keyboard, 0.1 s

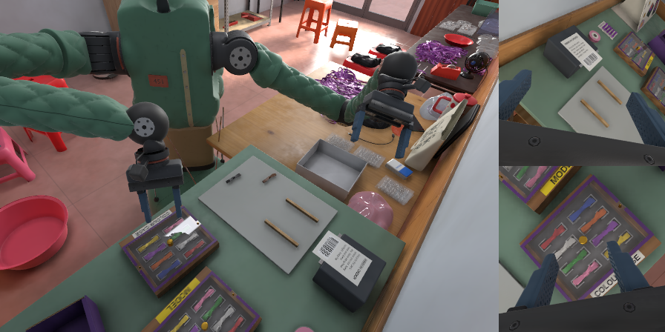R -168 536 337, 11 87 -48, -97 0 -24, 57. L 333 420 475, -29 53 -80, -95 -24 18, 110. Camera 655, 4 73 68, 100 -6 0

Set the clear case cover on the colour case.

R> a2 r6 w8 z7
